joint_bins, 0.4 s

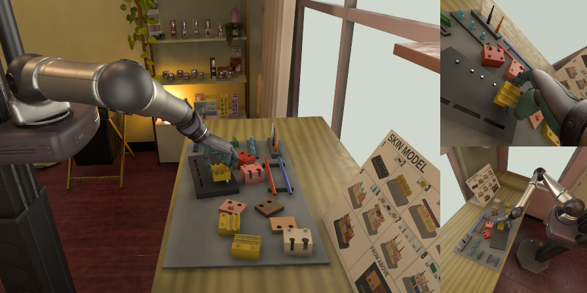R joints 37 86 61 116 38 -56 -87, 502 130 73, 0 0 -100, 98 18 0, 47, tips 15 15 124, 24 77 125, 7 77 125, -10 42 56, -22 42 51. Torso joints 853. Base. Camera 516 -834 615, -1 90 -43, 100 -1 -4

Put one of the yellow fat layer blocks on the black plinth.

127 128 128 127 129 129 128 87 128 128 128 128 128 128 128 128 128 128 128 128 128 128 128 128 128 128 128
